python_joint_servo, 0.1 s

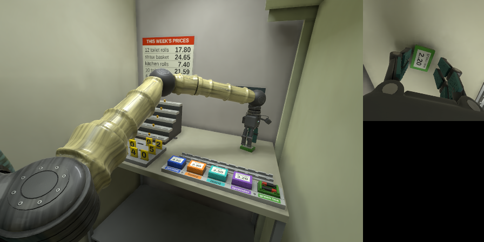R joints 113 25 -83 74 64 -80 52, 479 -950 890, -1 0 -100, -54 84 1, 66. Torso joints 467. Camera -212 -368 1249, 92 -26 -30, -26 -96 4
arm.servo_j([1.974, 0.434, -1.443, 1.290, 1.116, -1.399, 0.908])
arm.gripper.move(0.066)
torso.move(0.467)

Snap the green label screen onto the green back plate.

arm.servo_j([1.974, 0.435, -1.437, 1.290, 1.122, -1.391, 0.907])
